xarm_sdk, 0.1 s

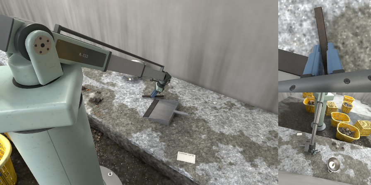R 776 -545 28, 13 45 -88, 99 -16 6, 15. Camera -584 -273 1119, 79 -9 -61, -13 -99 -2
arm.set_servo_cartesian([775.8, -544.7, 27.7, 176.0, -27.7, 82.6])
arm.set_gripper_position(138)

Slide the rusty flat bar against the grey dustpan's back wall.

arm.set_servo_cartesian([768.3, -522.8, 28.6, 176.4, -27.9, 91.9])
arm.set_gripper_position(1)
